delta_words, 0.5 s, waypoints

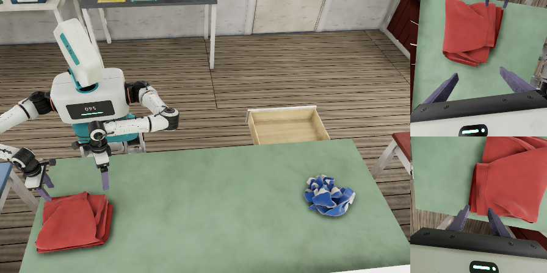R -691 1202 710, 1 100 0, 16 0 -99, 55. L -436 1113 738, -12 98 -15, -45 8 89, 126. Base. Camera 2125, 1 75 66, 100 -1 0

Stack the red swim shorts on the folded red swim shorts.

R left 32 up 29 near 11 tipaway 0 open 5 L tipaway 0
